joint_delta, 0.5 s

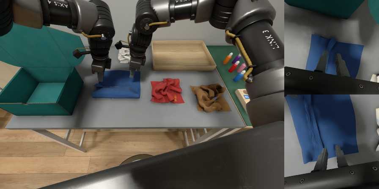R joints 105 17 -109 93 -61 13 93, 563 -73 70, 5 23 -97, 97 -25 -1, 22. L joints 114 -6 -127 81 -69 25 67, 566 82 80, 5 23 -97, 97 -25 0, 22. Torso joints 628. Base. Head -14 55. Camera 120 -18 513, 56 -14 -82, -24 -97 0

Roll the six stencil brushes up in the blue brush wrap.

R500499501501499500502500 L513515513530495497512500
